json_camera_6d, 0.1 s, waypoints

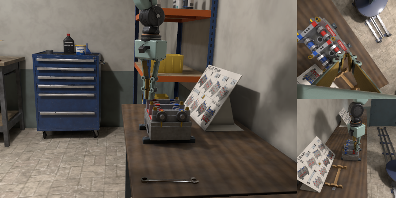R 3 -22 1229, -3 97 23, -79 -17 59, 13. Base. Camera 427, 3 -97 -23
{"arm": {"position": [0.003, -0.022, 1.229], "rotation": [-0.613, 0.165, -0.772, -0.789, -0.167, 0.591], "gripper": 0.013}, "base": [0.000, 0.000, 0.000]}

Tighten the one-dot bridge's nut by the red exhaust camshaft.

{"arm": {"position": [0.003, -0.022, 1.229], "rotation": [-0.620, 0.164, -0.767, -0.784, -0.168, 0.598], "gripper": 0.023}, "base": [0.001, 0.000, 0.000]}
